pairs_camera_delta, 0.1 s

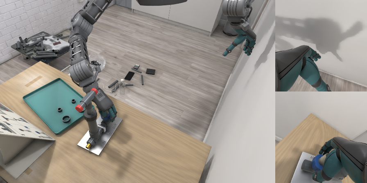R -141 100 856, -6 70 71, 77 49 -41, 59, tips 15 9 124, 24 84 125, 7 84 125, -10 41 66. L 428 -166 822, -11 69 71, -97 9 -24, 96, tips 15 12 123, 21 -106 124, 4 -106 125, -13 -107 122. Base. Camera 766, 5 -70 -71

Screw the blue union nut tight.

R: position x=+1 y=-1 z=-1 rotation rx=+0.5 ry=-12.1 rz=-13.1 grip=-19 thumb thumb_x=+0 thumb_y=+11 thumb_z=+0 index index_x=+0 index_y=-11 index_z=+0 middle middle_x=+0 middle_y=-11 middle_z=+0 ring ring_x=+0 ring_y=+0 ring_z=+0 | L: position x=+0 y=+0 z=+0 | base forward=+0 left=+0 turn_left=+0.0
